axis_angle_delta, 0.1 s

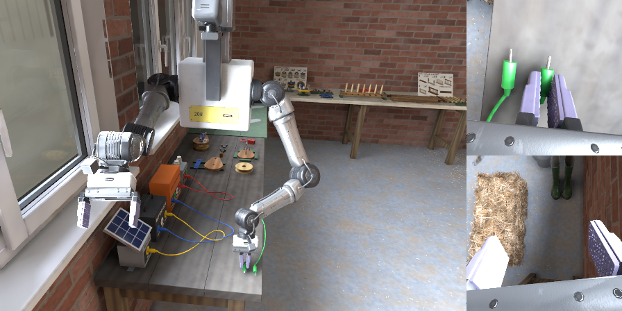R 825 -116 491, 70 12 -71, 18 -98 1, 94. L 417 173 27, 39 2 -92, 6 -100 0, 13. Base. Camera 1369 198 919, -91 -8 -42, -10 99 3

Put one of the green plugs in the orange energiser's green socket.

right position: 0.0 0.0 0.0
left position: -1.0 -0.7 2.4; rotation: 0.01 0.00 -1.00 2.2; gripper: 0.0
base: 0.0 0.0 0.0
